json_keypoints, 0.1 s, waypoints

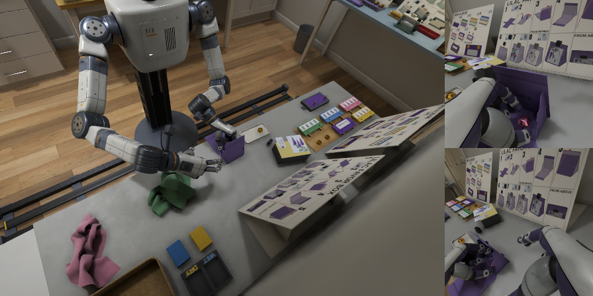R 625 -83 111, -35 68 -65, 89 46 1, 96, tips 15 -12 123, 23 103 125, 7 106 125, -10 40 66, -21 39 60. L 604 44 25, 60 -19 -78, -61 -74 -28, 17, tips 15 -24 125, 16 -69 125, 7 -44 71, -10 -41 64, -22 -40 58. Base. Camera 964 -326 802, -41 38 -83, 55 83 11
{"right": {"points": [666.2, -164.4, 188.6, 573.0, -109.4, 110.7, 676.0, -56.1, 111.5], "thumb": [15.4, -11.9, 123.0], "index": [23.5, 102.5, 125.3], "middle": [6.5, 106.3, 125.5], "ring": [-9.7, 40.3, 65.6], "little": [-20.9, 39.4, 59.6]}, "left": {"points": [532.4, 67.2, 118.9, 592.7, 30.4, 20.2, 615.0, 57.9, 30.5], "thumb": [15.3, -24.3, 124.6], "index": [15.6, -68.8, 125.0], "middle": [6.6, -43.7, 71.3], "ring": [-10.1, -41.2, 63.7], "little": [-22.1, -40.0, 57.8]}, "base": [0.0, 0.0, 0.000]}

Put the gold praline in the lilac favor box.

{"right": {"points": [666.8, -164.7, 187.9, 573.5, -109.8, 110.0, 676.5, -56.4, 110.8], "thumb": [15.4, -12.0, 123.6], "index": [23.1, 105.3, 124.9], "middle": [6.6, 106.5, 125.5], "ring": [-9.7, 40.4, 65.4], "little": [-21.3, 39.7, 59.9]}, "left": {"points": [518.5, 64.3, 134.0, 578.9, 27.7, 35.2, 601.1, 55.1, 45.5], "thumb": [15.4, -24.0, 123.9], "index": [15.6, -68.6, 125.0], "middle": [6.6, -43.7, 73.4], "ring": [-10.1, -41.2, 64.4], "little": [-21.5, -40.1, 58.4]}, "base": [0.0, -0.2, 0.000]}
